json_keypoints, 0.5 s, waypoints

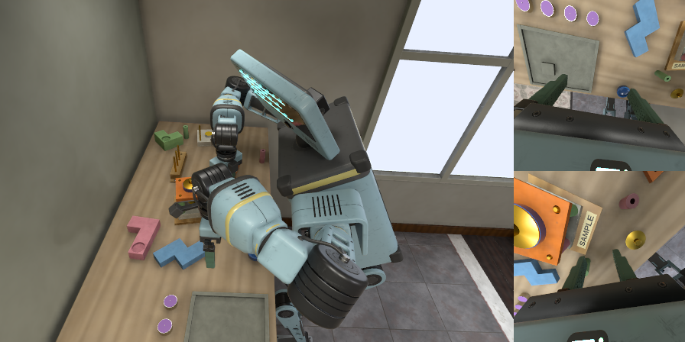R 381 -53 951, 1 0 -100, -64 -76 0, 48. L 365 296 1058, 0 0 -100, 0 -100 0, 110. Base. Camera 275 786 1717, 0 -77 -64, -100 -5 7
{"right": {"points": [380.0, -52.3, 1070.6, 402.6, -26.9, 950.7, 358.9, -78.8, 950.6]}, "left": {"points": [364.5, 295.4, 1177.8, 364.5, 230.6, 1057.7, 364.5, 360.6, 1057.9]}, "base": [0.0, 0.0, 0.000]}

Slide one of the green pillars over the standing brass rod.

{"right": {"points": [367.7, 34.6, 1033.4, 390.3, 60.6, 913.5, 346.6, 8.6, 913.3]}, "left": {"points": [364.5, 295.7, 1177.6, 364.6, 230.7, 1057.6, 364.5, 360.7, 1057.6]}, "base": [-0.2, 0.0, 0.000]}
